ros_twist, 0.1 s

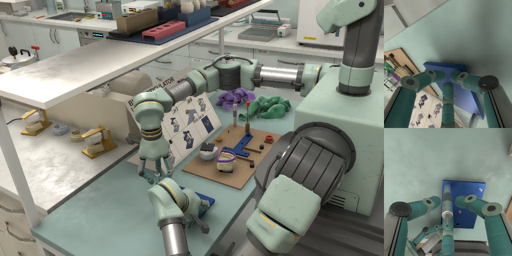R 518 97 111, 0 0 -100, -44 -90 1, 27, tips 0 -21 146, 18 11 147, -18 11 147. L 385 95 33, 11 -66 -74, -11 73 -67, 11, tips 0 13 146, 12 -7 146, -12 -6 147. Base. Camera -81 758 763, 50 -72 -48, -84 -54 -6

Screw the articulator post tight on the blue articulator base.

right_twist: {linear: {x: 0.000, y: 0.001, z: 0.008}, angular: {x: -0.01, y: 0.02, z: 1.93}}
right_gripper: {position: 0.027}
right_thumb: {thumb_x: 0.000, thumb_y: 0.000, thumb_z: 0.000}
right_index: {index_x: 0.000, index_y: 0.000, index_z: 0.000}
right_middle: {middle_x: 0.000, middle_y: 0.000, middle_z: 0.000}
left_twist: {linear: {x: 0.000, y: 0.000, z: 0.000}, angular: {x: 0.00, y: 0.00, z: 0.00}}
left_gripper: {position: 0.022}
left_thumb: {thumb_x: 0.000, thumb_y: 0.000, thumb_z: 0.000}
left_index: {index_x: 0.000, index_y: 0.000, index_z: 0.000}
left_middle: {middle_x: 0.000, middle_y: 0.000, middle_z: 0.000}
cmd_vel: {linear: {x: 0.000, y: 0.000}, angular: {z: 0.00}}
